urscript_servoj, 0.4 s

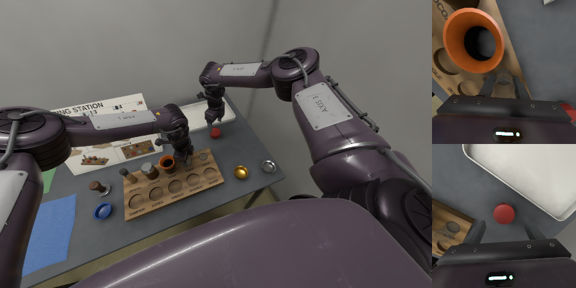R joints 96 20 -123 58 -66 21 92, 618 -210 97, 0 0 -100, 61 -79 0, 82. L joints 93 2 -118 76 -63 9 -131, 490 -15 52, 0 0 -100, 89 -46 0, 41. Torso joints 776. Base. Camera 126 -27 657, 54 -21 -81, -36 -93 0
servoj([1.6839, 0.3515, -2.1477, 1.0085, -1.1524, 0.3687, 1.6144]) # right
rq_move(64) # right
servoj([1.6221, 0.0361, -2.0678, 1.3343, -1.0991, 0.1533, -2.2930]) # left
rq_move(160) # left
set_torso([0.776])
set_base([0.000, 0.000, 0.0000])

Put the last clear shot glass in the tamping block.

servoj([1.6208, 0.0351, -2.0687, 1.3326, -1.0992, 0.1549, -2.2944]) # left
rq_move(130) # left
